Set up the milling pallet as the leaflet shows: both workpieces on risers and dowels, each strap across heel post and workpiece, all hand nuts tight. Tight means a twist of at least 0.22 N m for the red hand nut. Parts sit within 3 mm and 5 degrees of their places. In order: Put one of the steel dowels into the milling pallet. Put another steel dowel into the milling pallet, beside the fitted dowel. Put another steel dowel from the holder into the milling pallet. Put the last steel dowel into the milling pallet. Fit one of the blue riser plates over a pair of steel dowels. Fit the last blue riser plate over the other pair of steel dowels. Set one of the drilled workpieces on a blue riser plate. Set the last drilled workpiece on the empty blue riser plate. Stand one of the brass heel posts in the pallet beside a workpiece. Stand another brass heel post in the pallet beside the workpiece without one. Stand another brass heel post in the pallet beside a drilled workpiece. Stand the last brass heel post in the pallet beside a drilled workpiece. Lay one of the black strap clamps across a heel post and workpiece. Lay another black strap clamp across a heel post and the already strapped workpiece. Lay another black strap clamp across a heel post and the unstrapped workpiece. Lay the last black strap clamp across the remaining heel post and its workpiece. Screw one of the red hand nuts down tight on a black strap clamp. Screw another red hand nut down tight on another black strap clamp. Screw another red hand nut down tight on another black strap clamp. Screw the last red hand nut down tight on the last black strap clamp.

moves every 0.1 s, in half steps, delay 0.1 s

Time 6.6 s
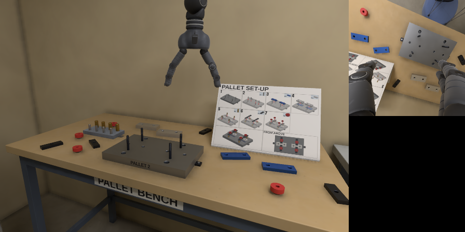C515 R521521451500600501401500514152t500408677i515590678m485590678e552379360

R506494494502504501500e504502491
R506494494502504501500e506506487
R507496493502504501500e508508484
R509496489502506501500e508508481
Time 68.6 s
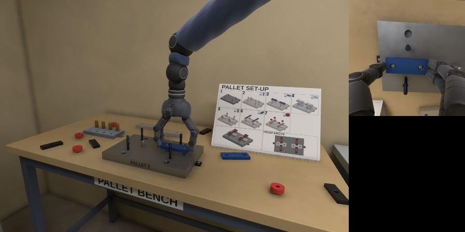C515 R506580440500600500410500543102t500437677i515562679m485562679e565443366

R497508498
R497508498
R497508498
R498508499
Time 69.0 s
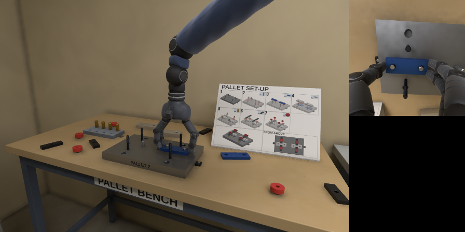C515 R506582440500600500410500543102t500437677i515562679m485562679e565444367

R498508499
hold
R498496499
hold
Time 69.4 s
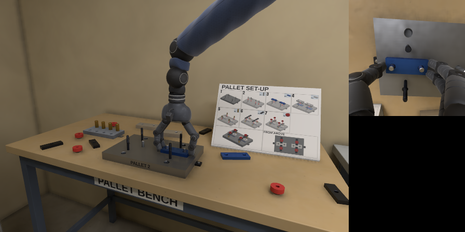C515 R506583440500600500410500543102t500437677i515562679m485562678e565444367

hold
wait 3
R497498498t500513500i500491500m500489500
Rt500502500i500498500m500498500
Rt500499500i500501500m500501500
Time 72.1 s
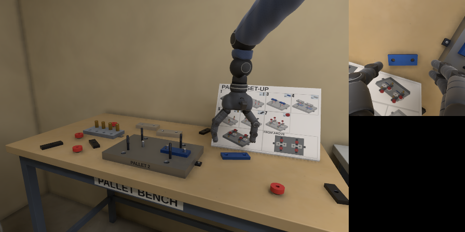C515 R564577445499600499400499505121t500427677i515571678m485570679e569441350

R501522498
R498508499501498498500
hold
hold
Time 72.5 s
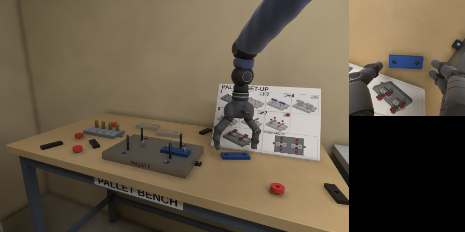C515 R565582445500600500400500502121t500427677i515571678m485570679e568442351

hold
R499512497
R501526498
R500536500
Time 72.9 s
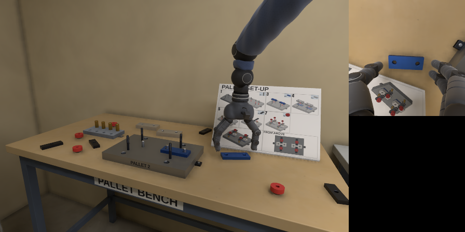C515 R566585445500600500400500502121t500427677i515571678m485570679e568443352

R499534502t500505499i500495500m500497499
R498524499t500512499i500488500m500489499
R497510498t500512500m500489500
R496502495t500503501i500496501m500498501
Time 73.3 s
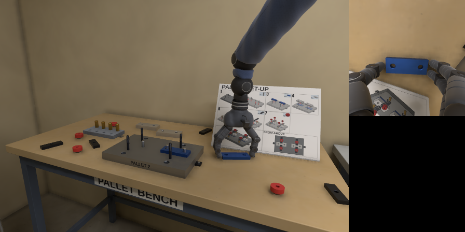C515 R566591446500600500400500502105t500435676i515563678m485563678e568445355

Rt500509501i500493501m500494501
Rt500518501i500487501m500488501
R498500499t500520500i500486501m500486501
Rt500522499i500483500m500483500
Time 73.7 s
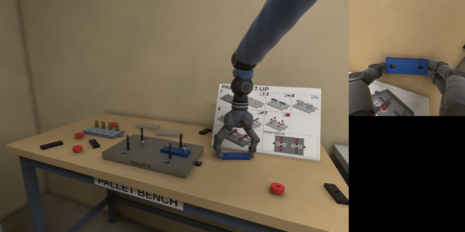C515 R566591445500600500400500502102t500437677i515562678m485562678e568445354

Ri500482500
hold
Rm500482500
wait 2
R497494498
R497484498500502500500
R493464500500506500500
R486442500500508500500e503482492
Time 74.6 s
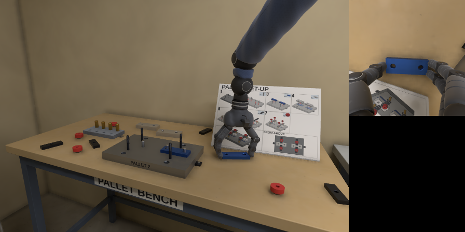C515 R566588445500600500400500504102t500437677i515562678m485562678e568444353

R463424502500508500500
R440418503500510500500
R419428506500510500500
R406440512498510499500
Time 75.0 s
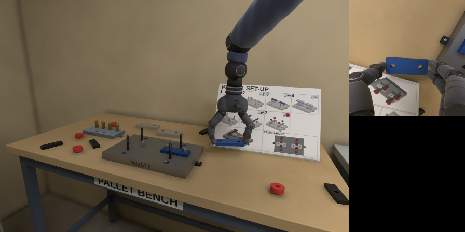C515 R555573447500600501401500511102t500437677i515562678m485562678e569440349

R397454514498510499500
R393464513499510502500
R391474512499510502500
R389478512499510502500
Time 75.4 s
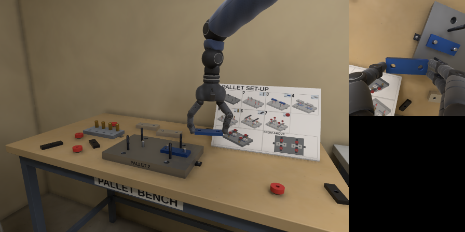C515 R533566450501600501402501519102t500437677i515562678m485562678e567439356

R387482511499510502500
R389486512499510502500
R390488511499510502500
R389488512500510500500
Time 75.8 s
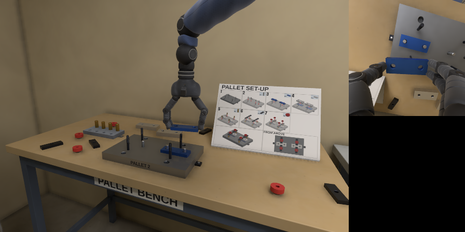C515 R510563453501600500404500526102t500437677i515562678m485562678e564440369

R389492512500510500500
R389494512499510502500
R390498511499510502500
R390506511500508500500
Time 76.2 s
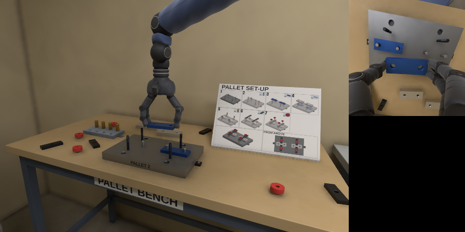C515 R483563456501600500406501534102t500437677i515562678m485562678e558442386

R397518511502508501500e456476588
R410528510501510503500e455476583
R433534506501510503500
R457542500499506502500
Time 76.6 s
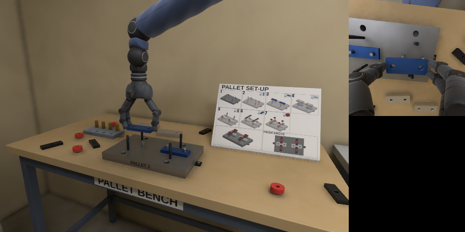C515 R468569459501600500408501540102t500437677i515562678m485562678e548440403

R480532501502504501500
R493522500502504501500
hold
R497500498
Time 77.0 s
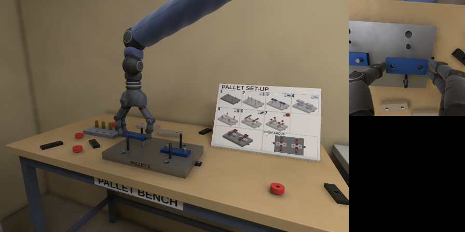C515 R465575459500600500410500543102t500437677i515562678m485562678e547444406

hold
hold
hold
R498498499
R498502499
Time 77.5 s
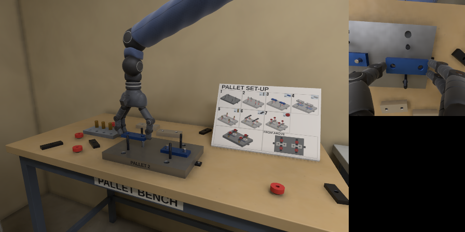C515 R465575459500600500409500542102t500437677i515562678m485562678e547444406

R497506498
R497508498
R497508498
R497508498
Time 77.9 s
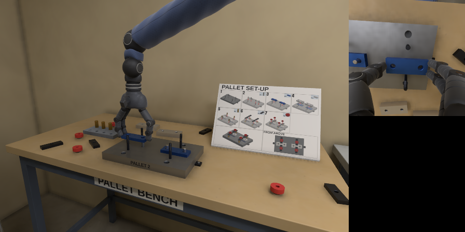C515 R465577459500600500409500542102t500437677i515562678m485562678e546445406

R497508498
R497508498
R499508497
R499508497
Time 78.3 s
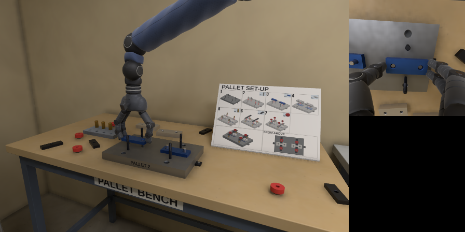C515 R465580459500600500409500542102t500437677i515562678m485562678e546447406

R498508499
R497508498
R497508498
R497508498
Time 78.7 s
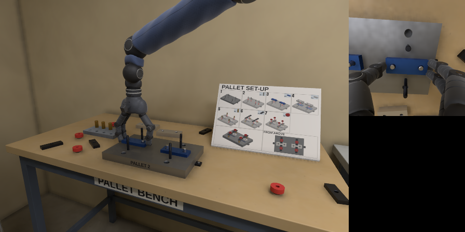C515 R465582459500600500409500542102t500437677i515562678m485562678e546448407

R498508499
R498506499
R498496499
hold
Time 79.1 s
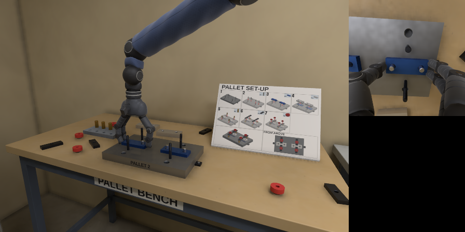C515 R465583459500600500409500542102t500437677i515562678m485562678e545449407

hold
hold
hold
hold
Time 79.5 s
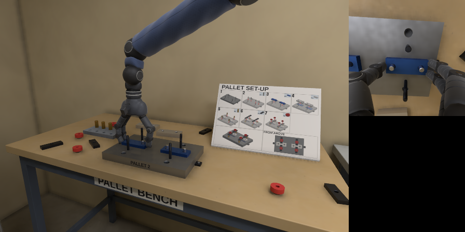C515 R465583459500600500409500542102t500437677i515562678m485562678e545449407

R497498498t500519500i500484500m500485500
R497500498t500509500i500493500m500493500
R497498498t500499500i500501500m500501500
R498494499t500498500i500502500m500502500
R498486499t500498500i500503500m500503500
R498472499t500501500i500501500m500501500
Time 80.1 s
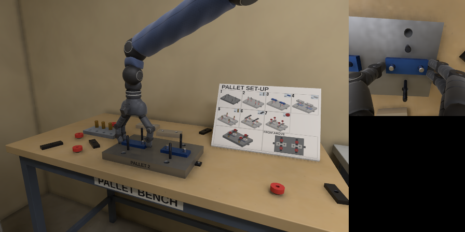C515 R465583459500600500409500542106t500435677i515563678m485564678e546449407

R499456512t500497500i500503500m500503500
R499446531t500488500i500511500m500511500
R501450563t500487500i500515500m500515500
R502466590498498499500t500490500e470480542
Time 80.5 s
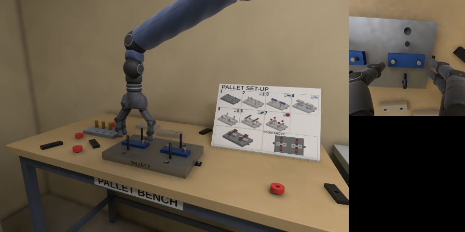C515 R465574464500600501409499542120t500428677i515570679m485571679e545444408

R503480608498496499500t500494499e463484552
R502490612500496500500t500496500e458492556
R506498607500496500500e458502549
R506492610503496499500t500499500e455498554
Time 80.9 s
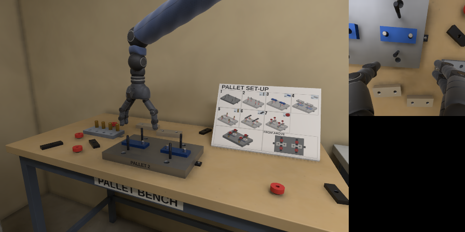C515 R467571487500600499408500540137t500419677i515579679m485579679e536442419

R505496609503496499500e449500555
R503500608
R504496610503498499500
R504504606501496498500
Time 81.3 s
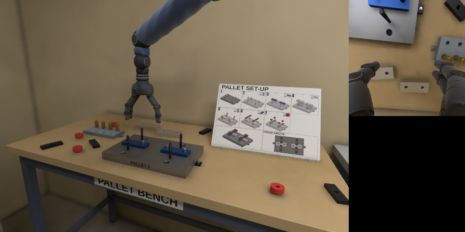C515 R469571513499600499407500538137t500419677i515579679m485579679e524442431

R503510600501496498500e429512556
R502518590503496499500e432516551
R502526569
R502534544504498498500
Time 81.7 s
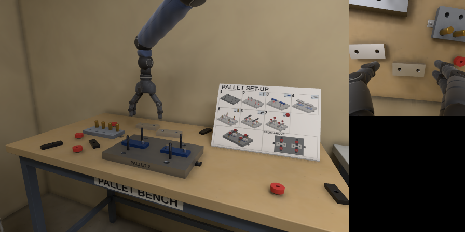C515 R470574531499600499406499535137t500419677i515579679m485579679e511445442

R499528523
R498524506
R498512499
hold
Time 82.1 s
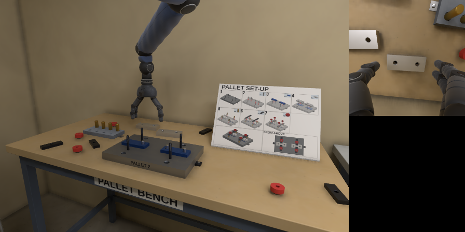C515 R470580536500600500406500534137t500419677i515579679m485579679e507448444

R497496498500498500500
hold
hold
R502514501500504500500
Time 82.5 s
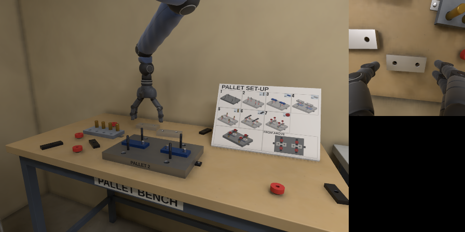C515 R470580536500600500406500534137t500419677i515579679m485579679e507448444

R504532505
R502542504
R499540502t500505500i500497500m500497500
R497526501501502498500t500512500i500489500m500489500
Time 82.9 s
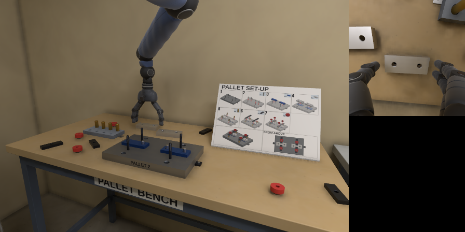C515 R471587537499600499406500535137t500419677i515579679m485579679e505454445

R495514497
R498502496t500505500i500501499m500501499
Rt500500501i500501500m500501500
Rt500508503i500494502m500494502
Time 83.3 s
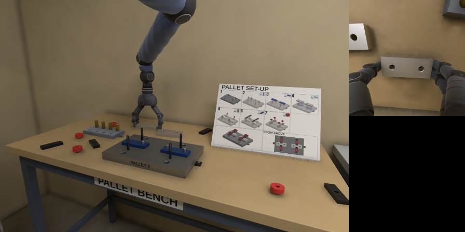C515 R471590537500600500407500536123t500428677i515573678m485574678e504455445

Rt500515502i500487502m500487502
Rt500518501i500485502m500485502
Rt500518500i500485501m500486501
Rm500486501
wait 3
R498490499
R498480496
